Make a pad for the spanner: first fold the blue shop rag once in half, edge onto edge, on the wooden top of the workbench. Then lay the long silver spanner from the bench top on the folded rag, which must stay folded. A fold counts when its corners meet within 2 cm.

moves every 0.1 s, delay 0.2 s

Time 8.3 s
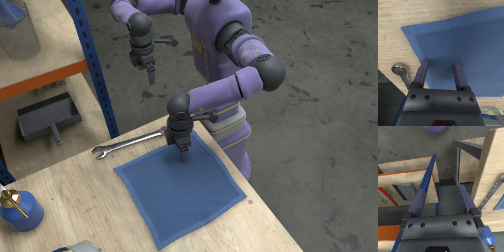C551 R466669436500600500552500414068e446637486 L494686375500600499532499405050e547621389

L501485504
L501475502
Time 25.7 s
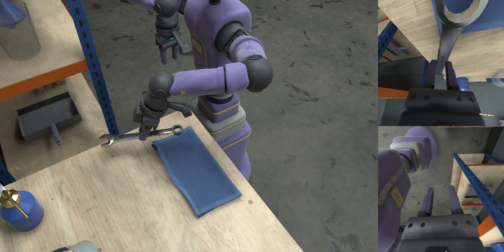C551 R484658442500600500421500439030e452622486 L467672379465594494513498401019e540622388

L530498487501527498500
L530498487501526499500
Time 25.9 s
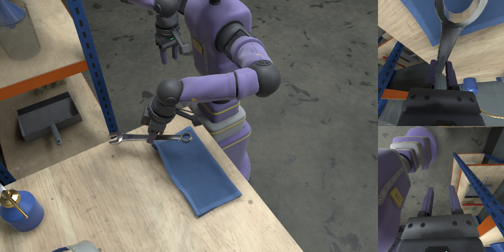C551 R484658442500600500421500439030e452622486 L474671376467595501493499400019e545624387

L530499487501526500500
L530499487502526501500
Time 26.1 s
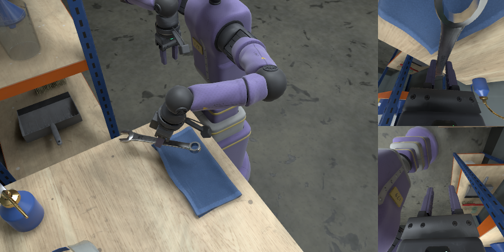C551 R484658442500600500421500439030e452622486 L482671372470595510468500405019e548627386

L530500487502527502500
L530501487502526503500
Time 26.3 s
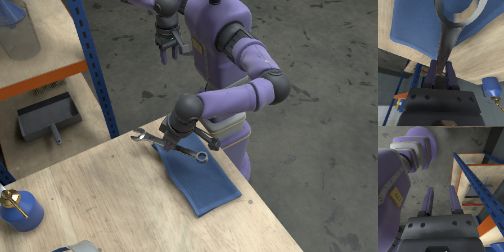C551 R484658442500600500421500439030e452622486 L487671370472595515454501411019e551630386

L526506489503524504500
L522513491503522504500
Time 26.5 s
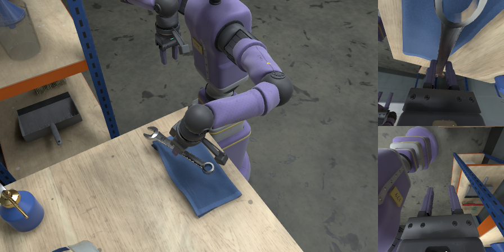C551 R484658442500600500421500439030e452622486 L495671366475594525433501426019e553632386

L515520495501514502500
L509523498500506501500
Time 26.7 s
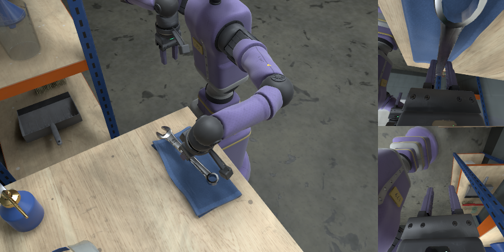C551 R484658442500600500421500439030e452622486 L499672364476592530423501436019e554633386

L505519500
L502514502500500500517
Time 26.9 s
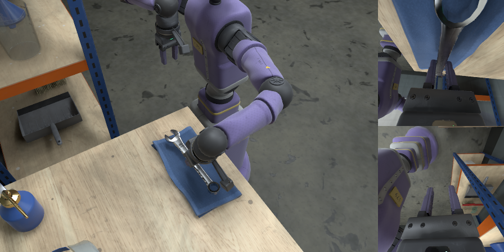C551 R484658442500600500421500439030e452622486 L503678362478591534416500446019e554635385

hold
L501501502
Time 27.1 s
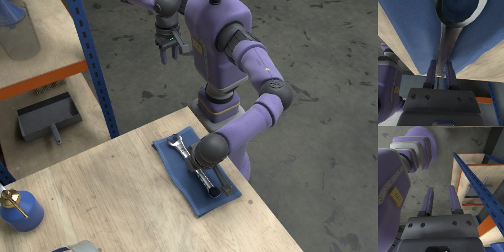C551 R484658442500600500421500439030e452622486 L503682361478591535415500447019e554637385

hold
L501499502
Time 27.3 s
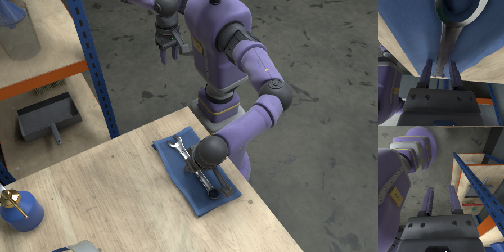C551 R484658442500600500421500439030e452622486 L503684361478591535415500447035e554637385

hold
Le494492500
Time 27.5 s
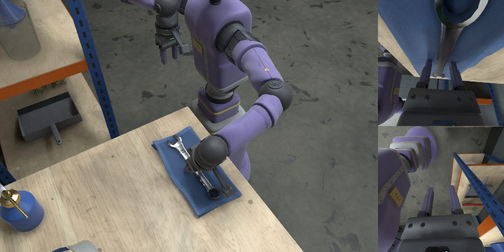C551 R484658442500600500421500439030e452622486 L503684361478591535415500447036e554637385

Le493487501
Le492486501
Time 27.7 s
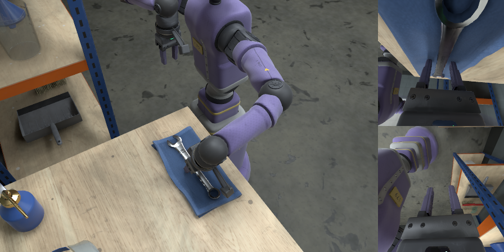C551 R484658442500600500421500439030e452622486 L503684361478591535415500447036e554637385

Le491487501
Le491487502
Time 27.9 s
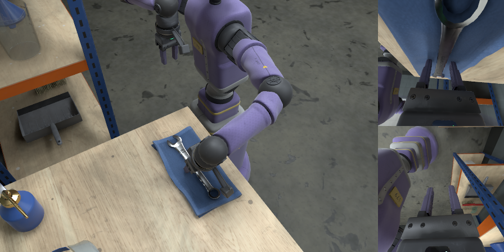C551 R484658442500600500421500439030e452622486 L503684361478591535415500447036e553635385

L501494503
L502485504
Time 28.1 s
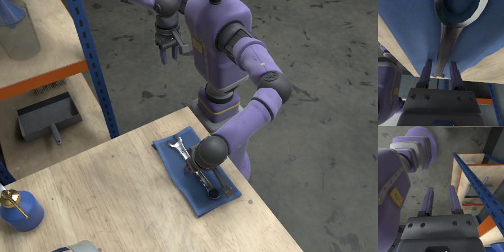C551 R484658442500600500421500439030e452622486 L503684361478591535415500447036e552632386

L505475507
L508466513
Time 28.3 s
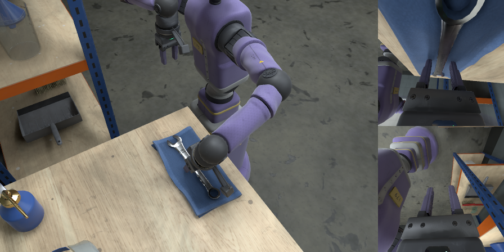C551 R484658442500600500421500439030e452622486 L503682361478591535415500447036e552629386

L513463521
L519465529e527499509
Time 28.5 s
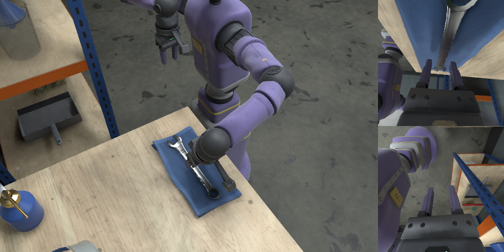C551 R484658442500600500421500439030e452622486 L504676363478591534416500446036e553628387

L522470534e529504510
L523474534e526511508
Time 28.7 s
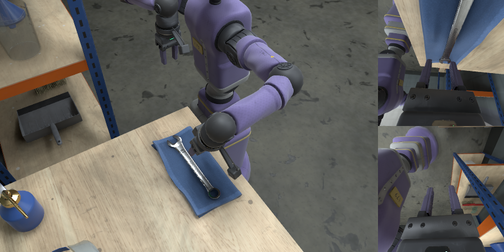C551 R484658442500600500421500439030e452622486 L507668367478591534416500446036e558627389

L520479529e519508507
L515485522e513498508
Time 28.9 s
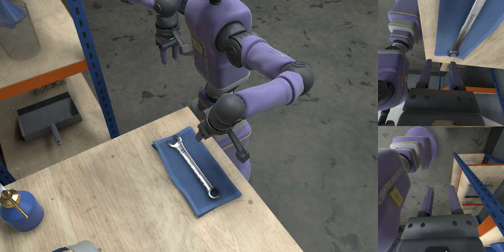C551 R484658442500600500421500439030e452622486 L512662374478591534416499446036e566628391

L510492515e508493507
L505497508
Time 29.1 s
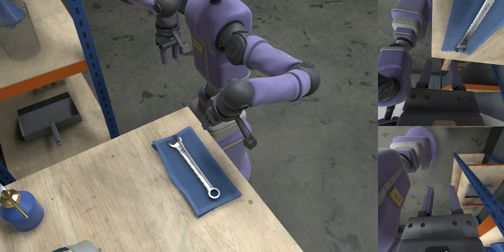C551 R484658442500600500421500439030e452622486 L515657380478591534416499446036e571631393

hold
hold
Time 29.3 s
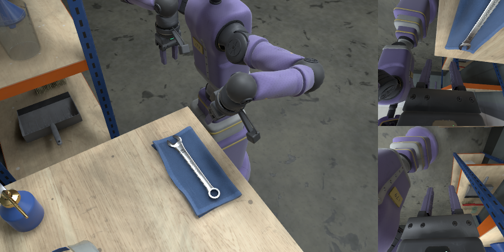C551 R484658442500600500421500439030e452622486 L517656382478591534416500446036e573629395

hold
hold
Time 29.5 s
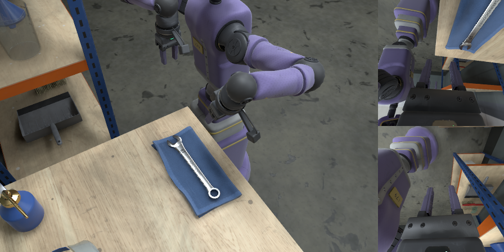C551 R484658442500600500421500439030e452622486 L517656382478591535416500447036e573629395

hold
hold
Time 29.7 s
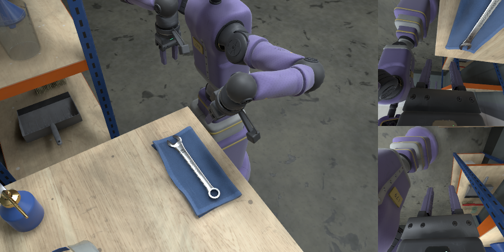C551 R484658442500600500421500439030e452622486 L517656382478591535415500447036e573629395

hold
hold
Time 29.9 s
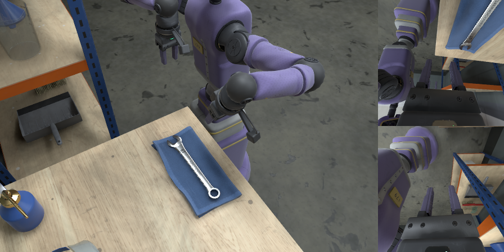C551 R484658442500600500421500439030e452622486 L517656382478591535415500447036e573629395

hold
hold
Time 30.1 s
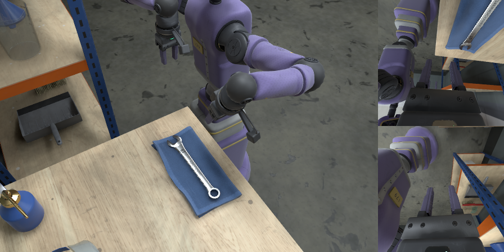C551 R484658442500600500421500439030e452622486 L517656382478591535415500447036e573629395

hold
hold
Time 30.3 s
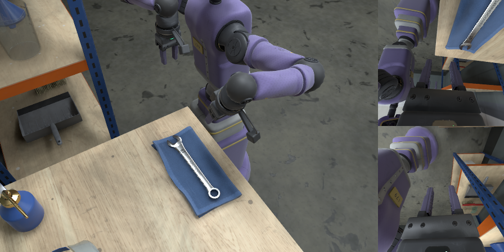C551 R484658442500600500421500439030e452622486 L517656382478591535415500447036e573629395

done
